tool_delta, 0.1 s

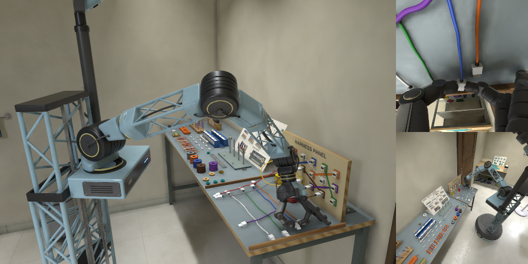R 367 702 991, 11 91 -41, 99 -6 13, 11, tips 0 -20 156, 30 118 163, 0 15 160, -30 111 168. Base. Camera 719, -1 29 96, 100 4 0

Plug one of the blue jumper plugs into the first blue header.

R491502480500500500490t500519489i500492506m500468476r500492505 B500500500
